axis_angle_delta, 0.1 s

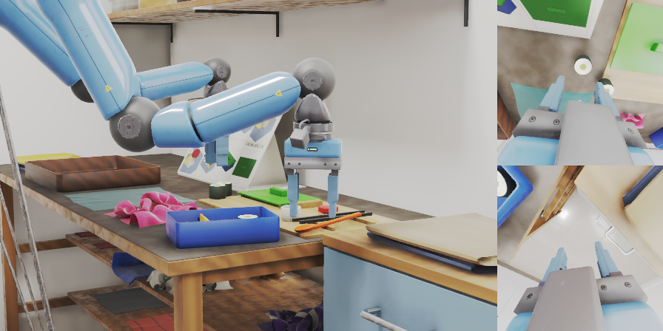R 430 -530 87, 0 0 -100, 73 -68 0, 56. L 642 131 93, -1 0 -100, -13 -99 0, 58. Base. Camera -428 -1612 344, 55 82 -13, 83 -56 -1

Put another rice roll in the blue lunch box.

right position: 0.0 0.0 0.0
left position: 1.4 -0.6 -2.3; rotation: -0.16 -0.22 -0.96 2.0; gripper: 5.5
base: 0.0 0.0 0.0
